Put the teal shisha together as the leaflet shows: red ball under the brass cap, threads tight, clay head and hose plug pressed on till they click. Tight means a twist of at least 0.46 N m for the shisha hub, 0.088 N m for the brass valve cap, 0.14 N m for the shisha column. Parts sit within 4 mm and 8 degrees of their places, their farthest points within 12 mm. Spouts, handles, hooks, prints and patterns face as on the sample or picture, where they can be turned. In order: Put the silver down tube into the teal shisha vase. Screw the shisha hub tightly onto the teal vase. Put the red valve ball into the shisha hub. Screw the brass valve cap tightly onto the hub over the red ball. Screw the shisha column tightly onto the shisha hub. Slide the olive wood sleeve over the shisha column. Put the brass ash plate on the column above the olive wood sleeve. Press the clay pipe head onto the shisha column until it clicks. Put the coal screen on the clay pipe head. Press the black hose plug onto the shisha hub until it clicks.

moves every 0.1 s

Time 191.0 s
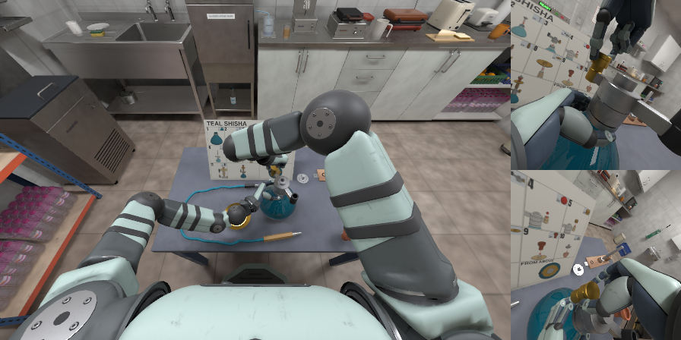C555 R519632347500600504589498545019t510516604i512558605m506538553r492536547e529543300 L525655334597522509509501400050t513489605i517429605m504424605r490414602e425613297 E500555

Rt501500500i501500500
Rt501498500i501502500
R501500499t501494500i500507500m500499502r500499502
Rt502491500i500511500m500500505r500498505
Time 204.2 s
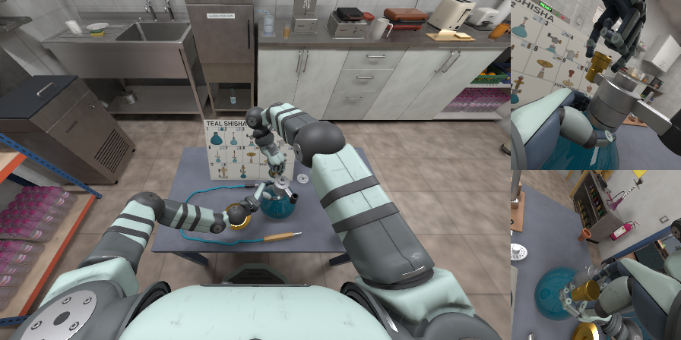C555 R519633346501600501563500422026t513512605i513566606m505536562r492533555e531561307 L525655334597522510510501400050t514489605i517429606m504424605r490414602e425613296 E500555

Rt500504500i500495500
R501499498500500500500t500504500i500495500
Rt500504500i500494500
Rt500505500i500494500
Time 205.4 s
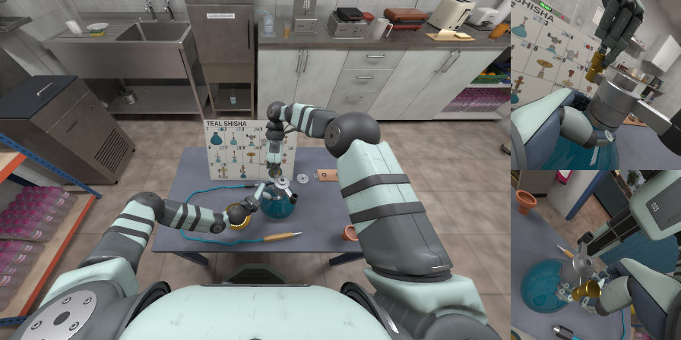C555 R519633346501600501479501402015t513519604i514558605m505536558r492534552e547558310 L525655334597522510510501400050t514489605i517429606m504424605r490414602e424613296 E500555

R500499499501549500500t501514497i501483495r500500498
R500499499501550500500t502516496i502481494m500500497r500500498
R500499499500549501500t501517496r500500498
R500499500500549501500m500500498r500501498
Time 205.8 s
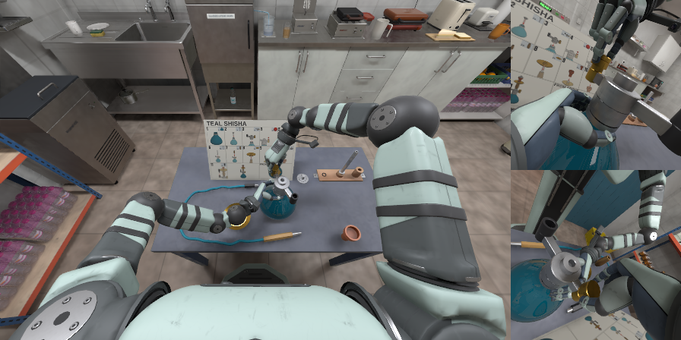C555 R519633346500600500418500442015t513519604i512558605m505536555r492534549e563548306 L525655334597522509509501400050t514489605i517429606m504424605r490414602e424613296 E500555

R501499500501550500500m500501498e534482485
R500499500501550500500t501515496i503483495r500501499
R501499500501550500500t500517495i503481494r500501499
R501499500500550500500
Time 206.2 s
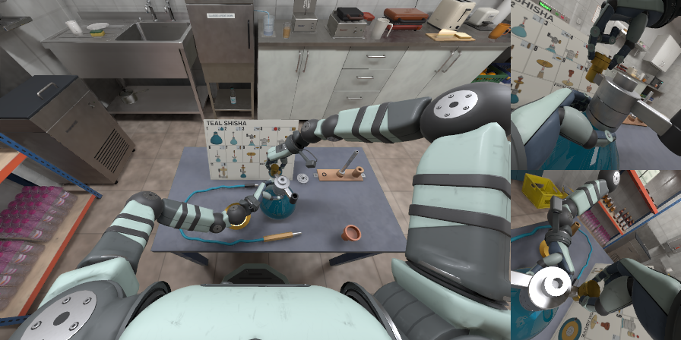C555 R519632346500600500401500515015t513520604i513558605m505537553r492535548e575539299 L525654334597522509509501400050t514489605i517429606m504424605r490414602e424613297 E500555

R501499499500549500500r500501499
R501500499501550500500
R501500499501550500500
R502499499500549500500e471489502
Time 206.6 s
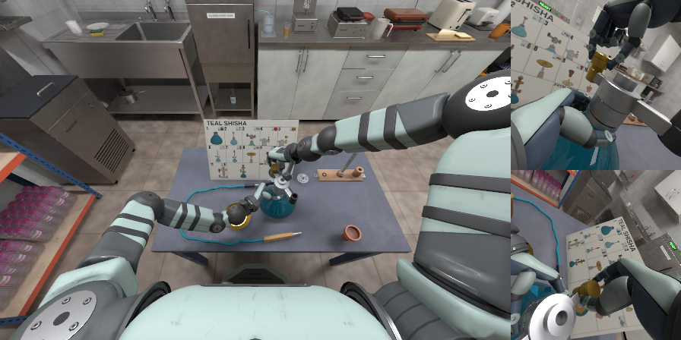C555 R519632346499600500438499579015t513521604i513559605m505537553r492536547e574533296 L525654334597522509509501400050t513489605i517429606m504424605r490414602e424613296 E500555

R502500499500548499500
R502500499500548499500
R502500498500550499500
R502500499500551499500
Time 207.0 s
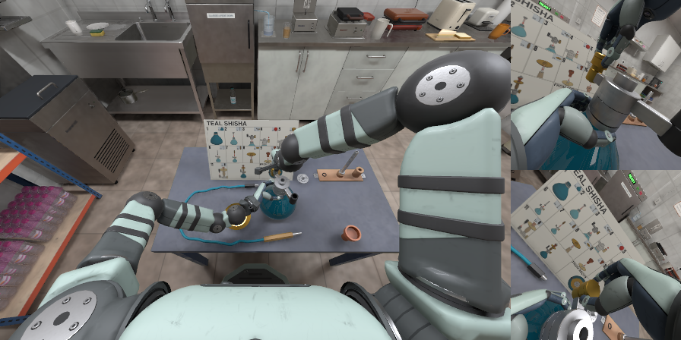C555 R519633346498600500506500600015t514521604i513559605m505537553r492536547e554530297 L525655334597522509509501400050t513489604i517429606m504424605r490415602e425613296 E500555

R502499499500551499500
R502499498500551499500
R502500498500550500500
R502500497500542500500
